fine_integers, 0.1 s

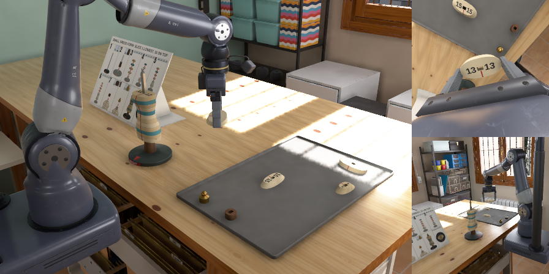R 466 -105 214, 1 -1 -100, -69 -72 0, 89. Base. Camera -228 -888 647, 58 69 -43, 76 -65 -3
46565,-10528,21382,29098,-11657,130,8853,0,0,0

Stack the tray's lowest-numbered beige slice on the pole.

45807,-4924,25196,30232,-8429,-7,8316,5,-8,-5
